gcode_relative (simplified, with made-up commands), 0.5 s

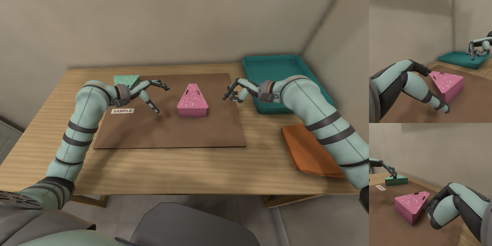R 540 7 135, -21 65 -73, 84 51 21, 0, tips 18 37 68, 15 39 104, 5 37 62. L 478 221 139, 15 -68 -72, -96 7 -27, 80, tips 13 7 104, 17 -86 105, 3 -86 105. Camera 151 24 526, 53 19 -82, 28 -96 -5

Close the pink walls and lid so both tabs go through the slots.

T1 G91 G1 X-9.1 Y-4.6 Z10.6 A0.2 B-2.8 C-0.4 S0.0
T1 M100 (index) 0.2 -1.1 0.6
T2 G91 G1 X-12.9 Y1.7 Z7.1 A1.2 B0.2 C5.4 S79.9
